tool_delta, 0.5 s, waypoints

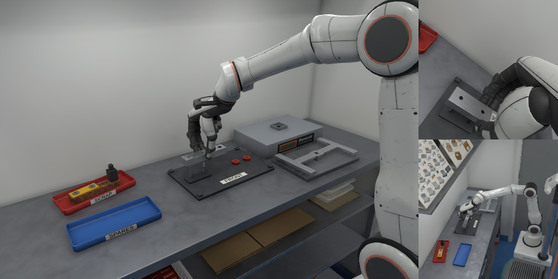R -28 426 886, 0 100 1, -57 -1 82, 26, tips 21 43 176, 34 91 178, 9 90 178, -14 60 79, -31 59 72. Base. Camera 531, -1 40 92, 100 3 0

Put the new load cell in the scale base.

R494501506500499500486t503529490i498485495m499485494r500500500l501500500 B500500500
